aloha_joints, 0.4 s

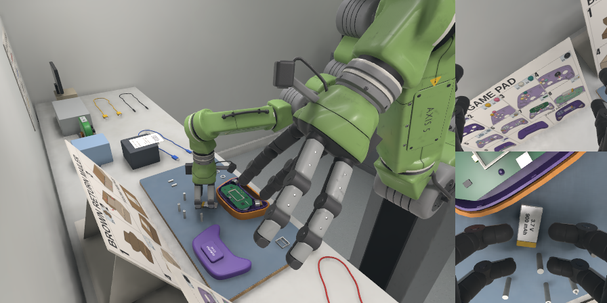R joints -12 8 51 35 38 -115 -28, 563 -94 36, 0 0 -100, 20 98 0, 29, tips 18 -23 131, 18 23 131, -18 22 131, -18 -23 131. L joints 23 6 59 92 119 160 168, 554 361 401, 64 12 -76, -16 -94 -29, 126, tips 18 74 147, 18 -74 147, -18 -74 147, -18 74 147. Torso joints 762. Base. Camera 654 596 622, -19 -84 -51, -98 22 0
[0.403, 0.111, 1.035, 1.601, 2.069, 2.789, 2.934, 1.00, 0.018, 0.074, 0.147, 0.018, -0.074, 0.147, -0.018, -0.074, 0.147, -0.018, 0.074, 0.147, -0.211, 0.133, 0.891, 0.612, 0.664, -2.002, -0.497, 0.23, 0.018, -0.023, 0.131, 0.018, 0.023, 0.131, -0.018, 0.022, 0.131, -0.018, -0.023, 0.131, 0.762, 0.000, 0.000, 0.000]

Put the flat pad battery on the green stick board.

[0.403, 0.111, 1.036, 1.601, 2.069, 2.790, 2.934, 1.00, 0.018, 0.074, 0.147, 0.018, -0.074, 0.147, -0.018, -0.074, 0.147, -0.018, 0.074, 0.147, -0.213, 0.156, 0.828, 0.604, 0.627, -1.932, -0.541, 0.23, 0.018, -0.023, 0.131, 0.018, 0.023, 0.131, -0.018, 0.023, 0.131, -0.018, -0.023, 0.131, 0.762, 0.000, 0.000, 0.000]
